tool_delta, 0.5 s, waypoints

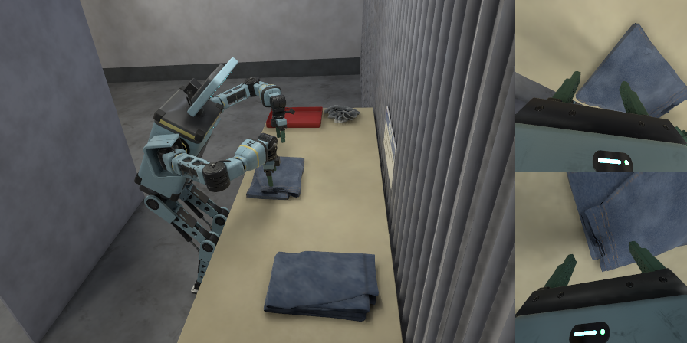R -32 1002 1507, 4 99 16, 19 -17 97, 98. L 28 990 1861, 1 100 -9, 28 -9 -96, 72. Base. Camera 1127, -6 54 84, 99 10 0

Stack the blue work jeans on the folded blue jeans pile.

R500505525500500500499 L482529538495497557500
